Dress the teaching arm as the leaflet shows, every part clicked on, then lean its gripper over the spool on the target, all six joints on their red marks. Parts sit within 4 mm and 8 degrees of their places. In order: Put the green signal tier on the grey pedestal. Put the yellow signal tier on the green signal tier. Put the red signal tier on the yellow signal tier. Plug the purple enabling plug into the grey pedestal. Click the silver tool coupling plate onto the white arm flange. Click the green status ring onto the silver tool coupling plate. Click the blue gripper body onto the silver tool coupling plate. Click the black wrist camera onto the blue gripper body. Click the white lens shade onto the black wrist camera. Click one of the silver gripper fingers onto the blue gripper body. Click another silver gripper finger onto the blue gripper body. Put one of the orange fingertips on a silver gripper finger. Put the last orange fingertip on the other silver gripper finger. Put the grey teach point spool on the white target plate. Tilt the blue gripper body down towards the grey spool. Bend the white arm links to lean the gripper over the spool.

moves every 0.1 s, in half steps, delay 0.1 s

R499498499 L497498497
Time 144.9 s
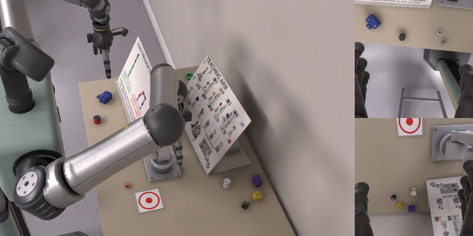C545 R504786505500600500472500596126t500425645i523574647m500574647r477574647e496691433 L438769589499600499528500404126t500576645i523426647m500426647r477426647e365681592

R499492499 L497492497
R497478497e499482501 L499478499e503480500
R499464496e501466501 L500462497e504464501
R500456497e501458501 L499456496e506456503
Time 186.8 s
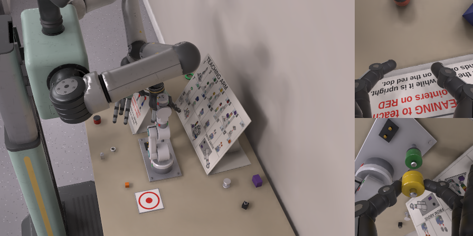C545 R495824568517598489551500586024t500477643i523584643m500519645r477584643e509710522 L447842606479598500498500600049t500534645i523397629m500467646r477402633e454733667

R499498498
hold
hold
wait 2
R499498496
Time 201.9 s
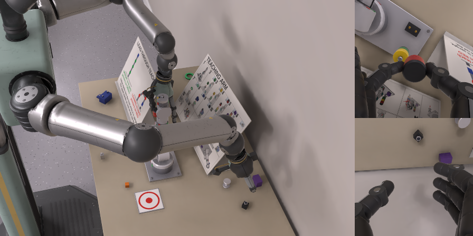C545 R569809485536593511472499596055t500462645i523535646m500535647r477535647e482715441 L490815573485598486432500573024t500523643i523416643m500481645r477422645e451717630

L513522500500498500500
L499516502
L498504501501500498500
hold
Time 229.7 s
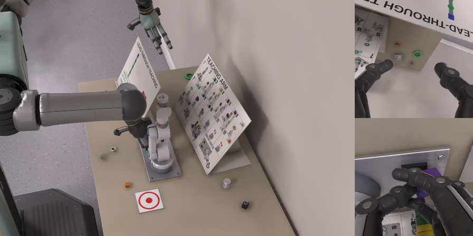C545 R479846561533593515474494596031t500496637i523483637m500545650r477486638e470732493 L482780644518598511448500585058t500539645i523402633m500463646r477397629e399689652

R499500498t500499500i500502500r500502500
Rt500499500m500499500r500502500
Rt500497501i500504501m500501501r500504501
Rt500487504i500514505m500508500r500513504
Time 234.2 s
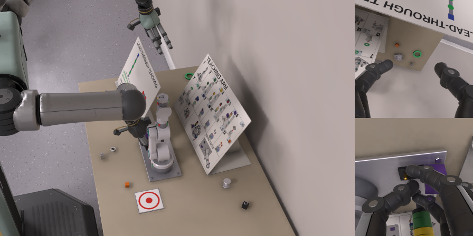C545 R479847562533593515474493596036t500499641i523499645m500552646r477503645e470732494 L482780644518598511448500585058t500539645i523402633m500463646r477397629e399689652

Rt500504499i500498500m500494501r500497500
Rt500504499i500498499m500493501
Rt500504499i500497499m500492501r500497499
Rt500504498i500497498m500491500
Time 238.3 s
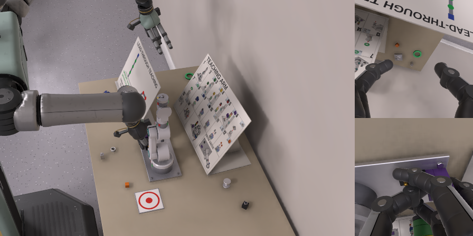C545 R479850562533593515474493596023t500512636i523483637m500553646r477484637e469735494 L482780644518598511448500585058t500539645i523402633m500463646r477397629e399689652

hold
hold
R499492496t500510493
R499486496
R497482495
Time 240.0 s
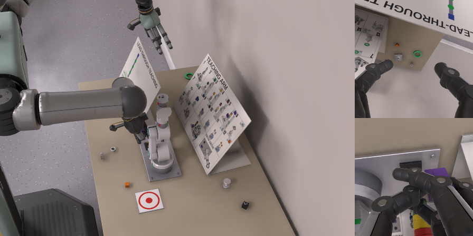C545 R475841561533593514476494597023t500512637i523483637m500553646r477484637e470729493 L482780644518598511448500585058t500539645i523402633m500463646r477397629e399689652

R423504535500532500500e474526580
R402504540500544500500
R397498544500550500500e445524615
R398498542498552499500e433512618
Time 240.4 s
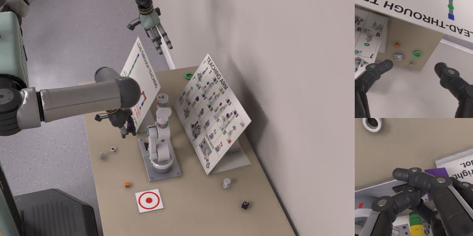C545 R457842570535594506502493600023t500512637i523483637m500553646r477484637e465734509 L482780645518598511448500585058t500539645i523402633m500463646r477397629e399689652

R398500542499550498500e422510614
R403504538501546498500m500470497e421514597
R427520528500534500500e442540556
R460532515500518500500e465560519
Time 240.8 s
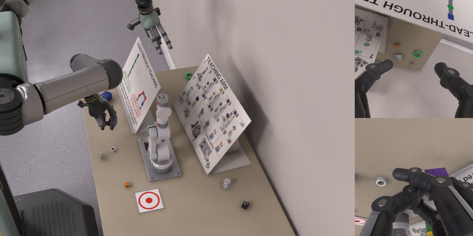C545 R436843579535593493536493593023t500512637i523483637m500553646r477484637e449737533 L482780645518598511448500585058t500539645i523402633m500463646r477397629e399689652

R484522504e485544502
R496506499
R501498498502500501500t500510493
hold
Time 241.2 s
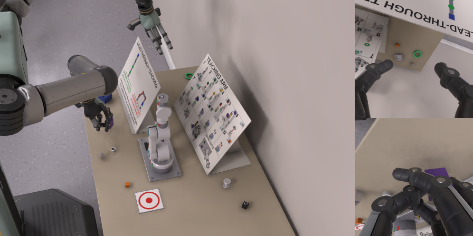C545 R433847580535593491541494591023t500512637i523483637m500553646r477484637e444745535 L482780644518598511448500585058t500539645i523402633m500463646r477397629e399689652

hold
hold
R499498498
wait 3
R504498495500488500500
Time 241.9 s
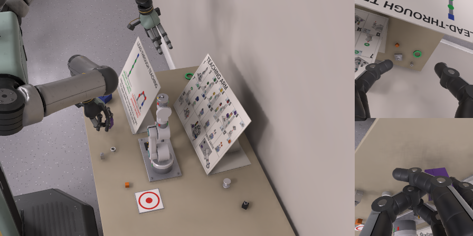C545 R433847580534593491541493591023t500512637i523483637m500553646r477484637e445745535 L482780644518598511448500585058t500539645i523402633m500463646r477397629e399689652

R506498493500474500500
R509498492500466500500t500509493
R508498494500464500500
R510498495500464500500
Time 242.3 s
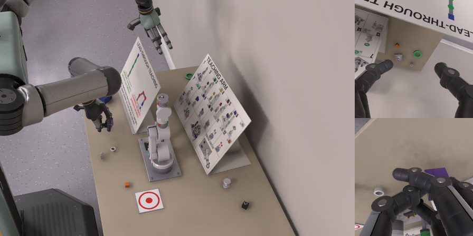C545 R435847579536593498523494597023t500512637i523483637m500553646r477484637e447744533 L482780644518598511448500585058t500539645i523402633m500463646r477397629e399689652

R510498495500464500500
R509498497500464500500e520480481
R509498497502464501500e518478482
R509500497502464501500m500471497e522484475
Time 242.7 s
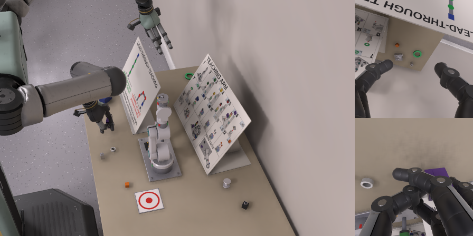C545 R437847579535593507495494600023t500512637i523483637m500553646r477484637e452740528 L482780644518598511448500585058t500539645i523402633m500463646r477397629e399689652

R509504497502464501500t500509494e522502467
R511506499500466500500e524514461
R508506500500468500500e521510466
R506508500502474501500e516498475
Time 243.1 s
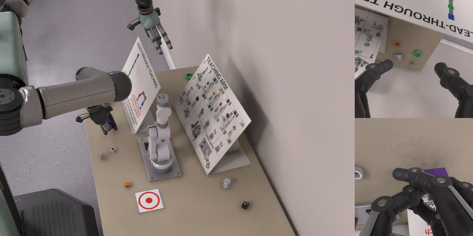C545 R439848579532593516470494595023t500511637i523483637m500552646r477484637e457739522 L482780644518598511448500585058t500539645i523402633m500463646r477397629e399689652

R504510499502480501500e509498484
R502510499e507510485
R501508498t500510493r500499500e502522488
hold
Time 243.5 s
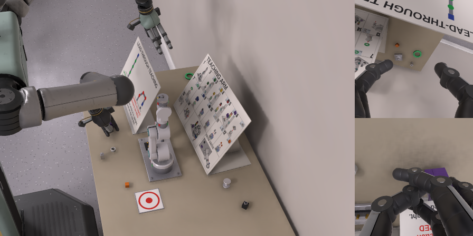C545 R440850580529593520458493591023t500511638i523483637m500552646r477484637e459740518 L482780644518598511448500585058t500539645i523402633m500463646r477397629e399689652

R499500498
hold
hold
R498502499
R498504499
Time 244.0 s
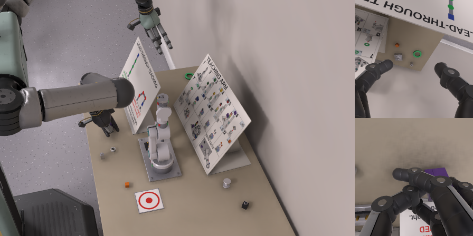C545 R440851580529593520459493591023t500511638i523483637m500552646r477483637e459742517 L482780644518598511448500585058t500539645i523402633m500463646r477397629e399689652

R499504498
R499504498
Rt500509493
hold
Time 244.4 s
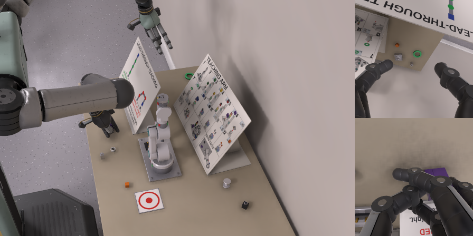C545 R440852580530593520459493591023t500511638i523483637m500552646r477483637e459743517 L482780644518598511448500585058t500539645i523402633m500463646r477397629e399689652

hold
R499500498t500509494
R499502498
R499502498
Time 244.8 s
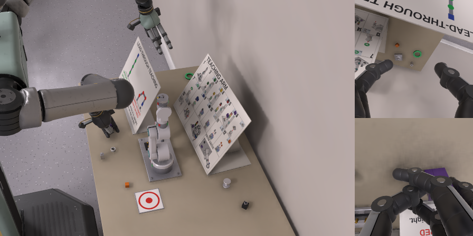C545 R440852580529593521459493591023t500511637i523483637m500552646r477483637e459743517 L482780644518598511448500585058t500539645i523402633m500463646r477397629e399689652

R499504498
hold
hold
R499502498498498499500
R499500498t500506496m500478499
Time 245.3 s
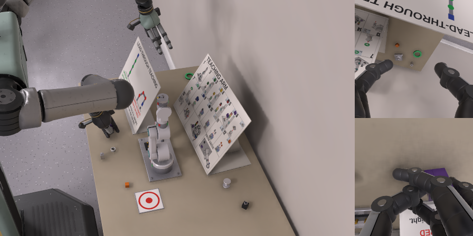C545 R440852580529593521459493591023t500511637i523483637m500552646r477483637e459743517 L482780644518598511448500585058t500539645i523402633m500463646r477397629e399689652

Rt500502499m500493500
Rt500499500m500501500
Ri500501500r500501500
Rt500499500i500502500r500502500
Rt500499500m500499500
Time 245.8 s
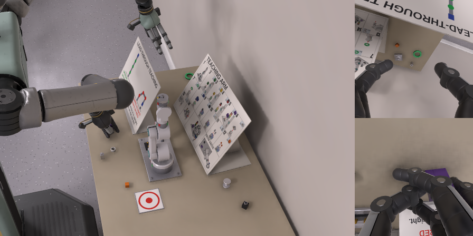C545 R440852580529593521458493590027t500510638i523484637m500555646r477484637e459743517 L482780644518598511448500585058t500539645i523402633m500463646r477397629e399689652

Rt500497500i500504501m500502500r500504501
Rt500486503i500514504m500505500r500514504
Rt500475505i500524507m500508500r500524507
Rt500475506i500522507m500505501
Rt500481505i500521506m500501501r500519506
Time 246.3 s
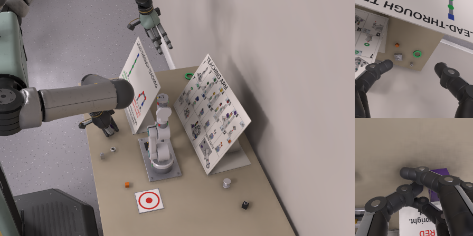C545 R440853580529593520458494590042t500500640i523496640m500560646r477496640e459743517 L482780644518598511448500585058t500539645i523402633m500463646r477397629e399689652

Rt500489503i500516504m500496502r500521505
Ri500515503m500493501r500522504
Rt500497501i500514503m500490502r500522503
Rt500498500i500513503m500487503r500521503
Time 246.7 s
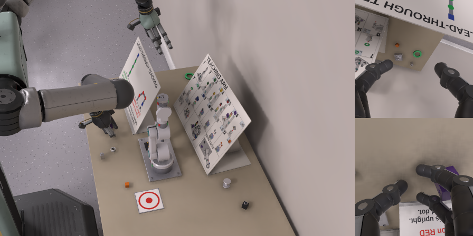C545 R440852579529593520458494590070t500482645i523513645m500569645r477511645e459743517 L482780644518598511448500585058t500539645i523402633m500463646r477397629e399689652

Ri500512503m500482504r500520503
Ri500511503m500479504r500520503
Rt500499500m500476504r500520503
Ri500508503m500474504r500521503
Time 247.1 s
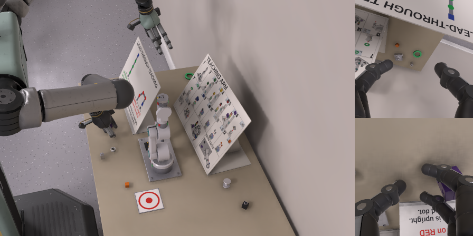C545 R440852579529593520458494590075t500480645i523520645m500572644r477515645e459743517 L482780644518598511448500585058t500539645i523402633m500463646r477397629e399689652

Rm500472504r500522503
Ri500507503m500470504r500523503
Ri500507504m500468504r500524504
Rm500466504r500525504
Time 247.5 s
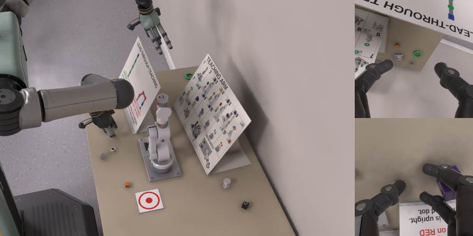C545 R440852579529593520458493590074t500479645i523520646m500571644r477515645e459743517 L482780644518598511448500585058t500539645i523402633m500463646r477397629e399689652

Rm500464504r500526504
Ri500507503m500462503
Rm500460503r500527503
Rm500458503r500528503
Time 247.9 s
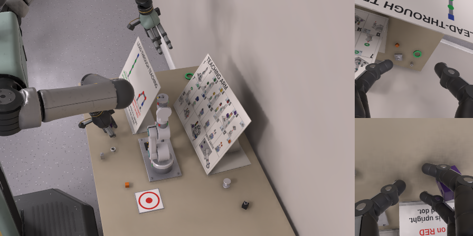C545 R440852580529594520458493590073t500479645i523520647m500570644r477515646e459743517 L482780644518598511448500585058t500539645i523402633m500463646r477397629e399689652

Rm500457502r500529503
Rm500455502r500530503
Rm500454501r500532503
Ri500507503m500453501r500533503
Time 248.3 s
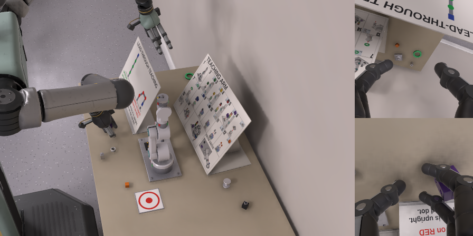C545 R440852580529594521458493590071t500479645i523519647m500569644r477513646e459743517 L482780644518598511448500585058t500539645i523402633m500463646r477397629e399689652

Rm500452500r500535503
Rm500451500r500536503
Ri500507502m500450500r500537503
Rm500449500r500538503
Rr500539502
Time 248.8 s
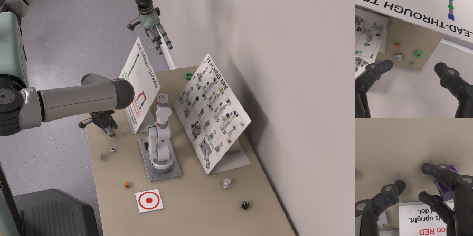C545 R440852580529594521458493590070t500479645i523519647m500568645r477513646e459743517 L482780644518598511448500585058t500539645i523402633m500463646r477397629e399689652

Rr500541502
Rr500542502
Rr500543502
Ri500506502r500545502
Rr500546501
hold
Rr500546501
hold
Rr500547501
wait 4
Rr500547501
hold
hold
R501498498
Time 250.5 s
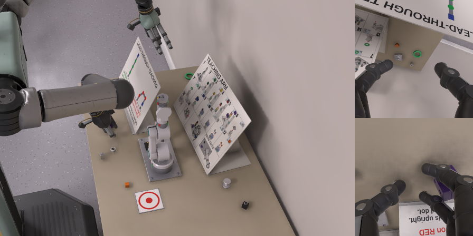C545 R440852580529594521458493590070t500479645i523519647m500568645r477514647e459743517 L482780644518598511448500585058t500539645i523402633m500463646r477397629e399689652

R501492498
R498484499
R498476499i500498499
R499468498i500495498
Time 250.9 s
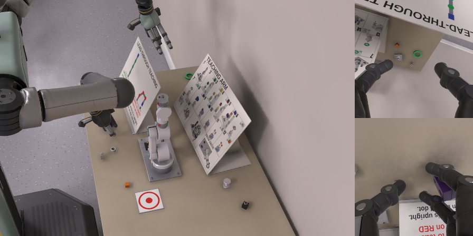C545 R440850580529593520458493590070t500479645i523525649m500568645r477514647e459742517 L482780645518598511448500585058t500539645i523402633m500463646r477397629e399689652

R499464498i500495498
R501460498
R501460498e504470501
R499464498i500499500r500546500
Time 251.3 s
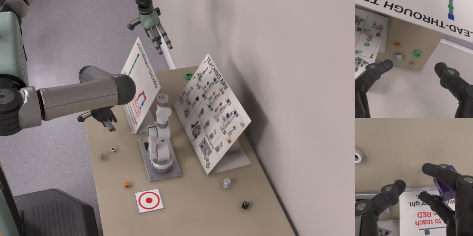C545 R440842580529593520458493590070t500479645i523520647m500568645r477514647e460738516 L482780644518598511448500585058t500539645i523402633m500463646r477397629e399689652

R498470499
R499482498
hold
hold
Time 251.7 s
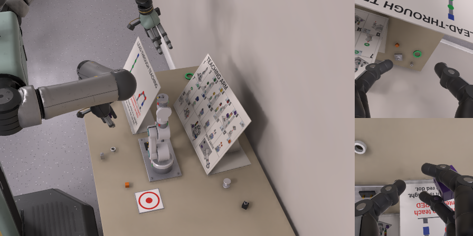C545 R440837580529593520458493590070t500479645i523519647m500568645r477514647e461733516 L482780644518598511448500585058t500539645i523402633m500463646r477397629e399689652

Rr500545500
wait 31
R498516499
R498534499
R499540498
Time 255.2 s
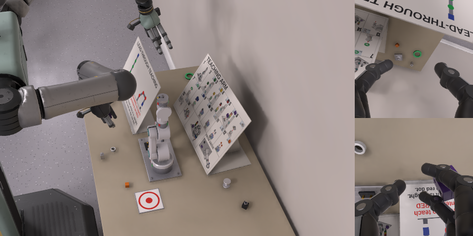C545 R440838580529593520458494590070t500479645i523519647m500568645r477514646e461734517 L482780644518598511448500585058t500539645i523402633m500463646r477397629e399689652

R499538498
R499534498
R499530498
R501520498
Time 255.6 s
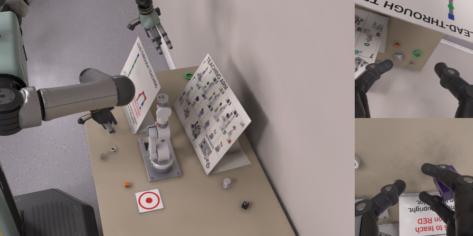C545 R440847580529593520458494590070t500479645i523519647m500568645r477514646e460740517 L482780644518598511448500585058t500539645i523402633m500463646r477397629e399689652

R499516498
R499512498
R499508498
hold
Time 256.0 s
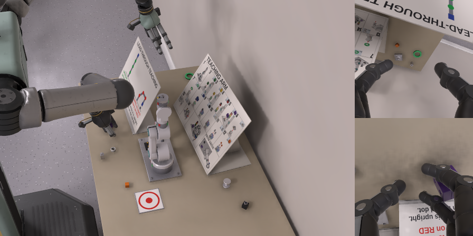C545 R440852580530593520458494590070t500479645i523519647m500568645r477514646e459743517 L482780644518598511448500585058t500539645i523402633m500463646r477397629e399689652

hold
hold
Rt500489500i500513500m500459506r500556496
Rt500486500i500519499m500459507r500558495
Rt500484500i500524499m500462509r500558494
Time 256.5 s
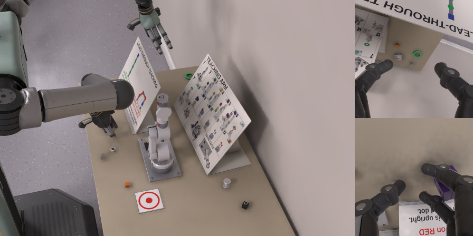C545 R440852580529593520458494590074t500478645i523520646m500570645r477516647e459743517 L482780644518598511448500585058t500539645i523402633m500463646r477397629e399689652

Rt500485500i500519499m500462510r500557491
Rt500486500i500511500m500460511r500557489
Rt500487500i500507501r500558488
Rt500487500i500507501m500453513r500559486
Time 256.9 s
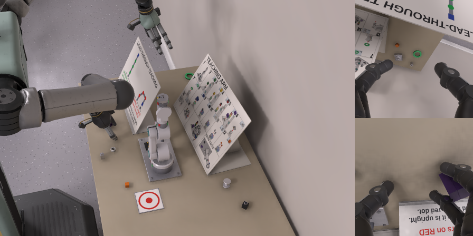C545 R440852580529593520458494590106t500460645i523544646m500584642r477531647e459743517 L482780644518598511448500585058t500539645i523402633m500463646r477397629e399689652

Rt500487500i500508500m500450514r500560483
Rt500487500i500510500m500447514r500563480
Rt500487500i500511500m500445514r500566477
Rt500487500i500512500m500443514r500567476
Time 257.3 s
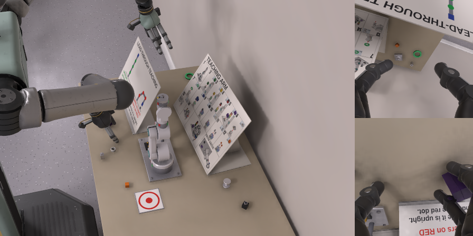C545 R440852580529593520458494590124t500446645i523553647m500589639r477538649e459743517 L482780644518598511448500585058t500539645i523402633m500463646r477397629e399689652

Rt500487500i500511500m500440515r500567473
Rt500488500i500511500m500437516r500566470
Rt500490500i500510500m500435517r500564468
Rt500493500m500434517r500562467
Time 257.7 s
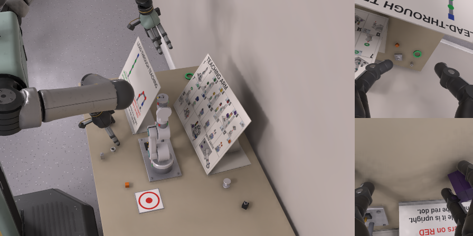C545 R440852580529593520458494590126t500431645i523568647m500594636r477550652e459743517 L482780644518598511448500585058t500539645i523402633m500463646r477397629e399689652

Rm500434517
hold
hold
hold
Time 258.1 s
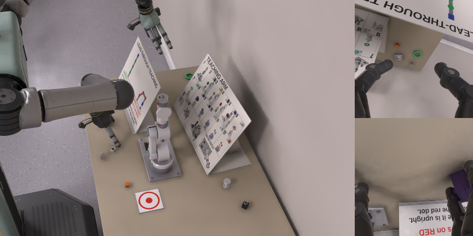C545 R440852580529593520458494590126t500424645i523574647m500594635r477557653e459743517 L482780644518598511448500585058t500539645i523402633m500463646r477397629e399689652

Rr500555466
Rr500554467
hold
Rr500553468
hold
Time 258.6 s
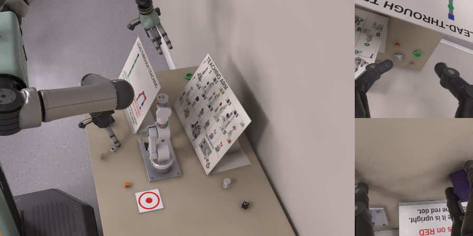C545 R440852580529593520458494590126t500424645i523574647m500593636r477556654e459743517 L482780644518598511448500585058t500539645i523402633m500463646r477397629e399689652

Rr500553469
hold
L490506491501506498500
L471522479500518494500
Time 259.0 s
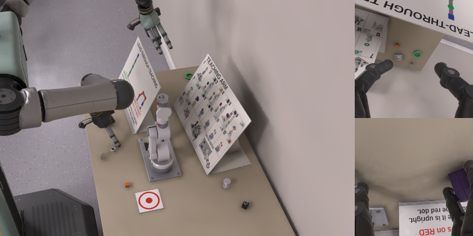C545 R440852580529593520458494590126t500424645i523574647m500592637r477552654e459743517 L482780644518598511448500586058t500539645i523402633m500463646r477397629e399689652

Rr500557468 L453538469498532487500e447540553
L442546464495544482500e426556566
L441550461491550481500e420556559
L443548460489554482500
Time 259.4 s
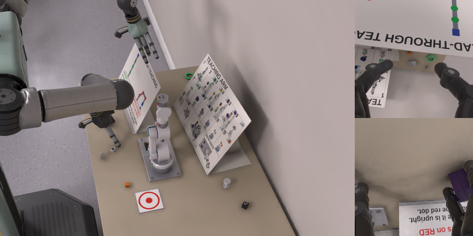C545 R440852580529593520458494590126t500424645i523574647m500592637r477552654e459743517 L472789637530595502473507596059t500539645i523402633m500463646r477397629e388696662

Rr500558467 L447544461488554484500e420564543
Re499496504 L450542464486552485500e427568534
L451542469483552487500e434554524
Rr500559466 L451540469483554487500e445542517
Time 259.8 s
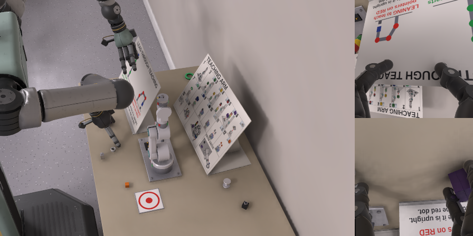C545 R440852580530593520458494590126t500424645i523574647m500592637r477553654e459743517 L461799629537590479514518597059t500539645i523402633m500463646r477397629e371709672

L453538467483554489500e461544511
L454538465480554492500e479538506
L456538466478554496500
Rr500554468 L456538466480554496500
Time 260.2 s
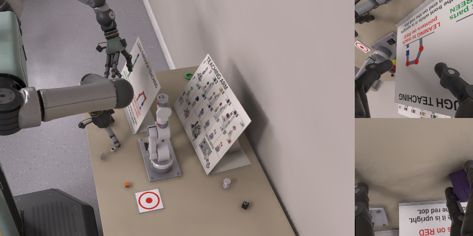C545 R440852580529593520458494590126t500424645i523574647m500592636r477556654e459743517 L450808621529583452552528581059t500539645i523402633m500463646r477397629e362718674

Rr500553469 L455540463480552498500e532522499
Rr500552469 L451542460479552502500e548526493
Rr500552470 L450546458478554504500e567522485
Rr500550471 L451548456480552504500
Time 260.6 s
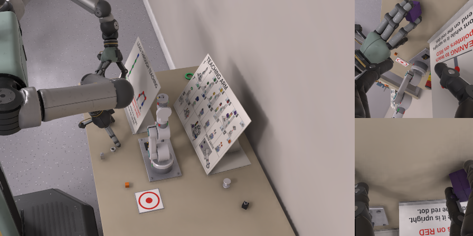C545 R440852580529593520458494590126t500424645i523574647m500592637r477556654e459743517 L439817613506573432579538548059t500539645i523402633m500463646r477397629e368723674

Rr500548474 L454552459484548506500e582528477
Rr500546474 L462556466486542506500e583536468
Rr500545475 L474552475490530505500
Rr500547476 L485542487495514503500
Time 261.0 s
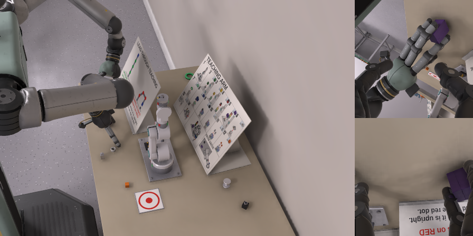C545 R440852580529593520458494590126t500424645i523574647m500589638r477549654e459743517 L430828605479563426588546514059t500539645i523402633m500463646r477397629e384729669

Rr500555474 L493526496499504502500
Rr500557474
Rr500559473 L499500498
Rr500560471 L501498498
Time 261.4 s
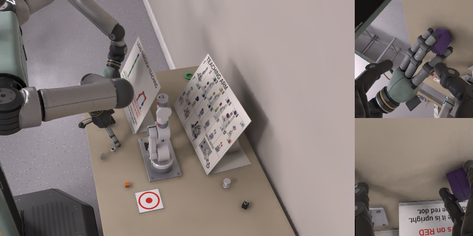C545 R440852580529593520458494590126t500424645i523574647m500589638r477546653e459743517 L429833605475562426588547510059t500539645i523402633m500463646r477397629e390732666

Rr500561470
Rr500561469 L499500496
Rr500562468 L492508485
Rr500561467 L487516475
Rr500560466 L487520473
